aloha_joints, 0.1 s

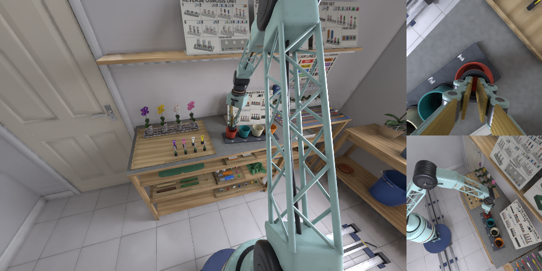R joints 17 43 92 1 46 35, 832 -232 139, -1 2 -100, 79 61 1, 14. Torso joints 155. Camera 62 189 744, 74 -18 -65, -24 -97 0
[0.289, 0.748, 1.610, 0.025, 0.795, 0.604, 0.08, 0.155]

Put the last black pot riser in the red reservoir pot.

[0.285, 0.749, 1.619, 0.007, 0.776, 0.621, 0.08, 0.155]
